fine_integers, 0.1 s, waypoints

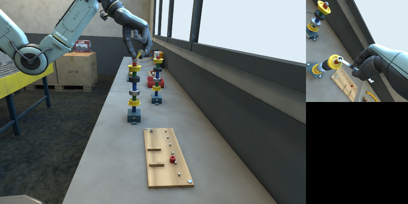R 685 63 308, 8 -32 -94, 99 11 5, 9, tips 20 43 149, 30 70 150, 8 71 149, -14 51 68. Camera 621 -691 394, 16 92 -35, 99 -16 5
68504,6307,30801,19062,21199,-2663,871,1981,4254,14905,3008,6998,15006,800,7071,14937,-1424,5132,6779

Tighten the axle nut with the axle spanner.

68517,5605,29377,20165,22347,-803,0,2164,5487,14559,2900,6329,14797,808,6612,14721,-1427,5134,6772
